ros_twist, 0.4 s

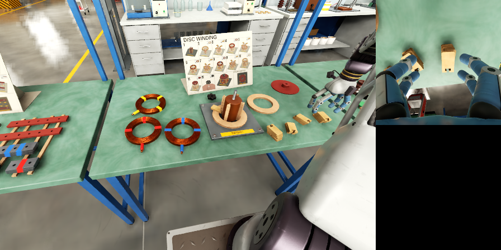R 724 -526 923, 0 1 -100, -15 -99 -1, 81, tips 19 -48 147, 18 48 147, -18 48 146, -18 -49 146. Base. Camera 294 176 1374, 68 -12 -72, -17 -99 0

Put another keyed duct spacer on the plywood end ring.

twist: {linear: {x: -0.021, y: -0.046, z: -0.018}, angular: {x: -0.01, y: 0.00, z: 0.08}}
gripper: {position: 0.081}
thumb: {thumb_x: 0.000, thumb_y: 0.000, thumb_z: 0.000}
index: {index_x: 0.000, index_y: 0.000, index_z: 0.000}
middle: {middle_x: 0.000, middle_y: 0.000, middle_z: 0.000}
ring: {ring_x: 0.000, ring_y: 0.000, ring_z: 0.000}
cmd_vel: {linear: {x: 0.000, y: 0.000}, angular: {z: 0.000}}
